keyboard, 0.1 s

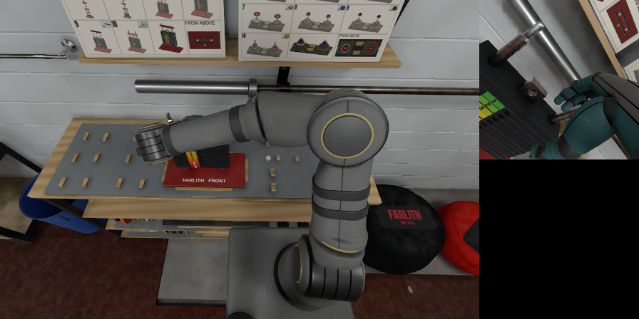R -117 483 381, 19 96 18, 12 -21 97, 56, tips 12 5 105, 18 74 106, 4 74 105. Base. Head 0 57. Camera 787, 0 84 54, 100 0 0

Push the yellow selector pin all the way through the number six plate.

> d18 f5 q1
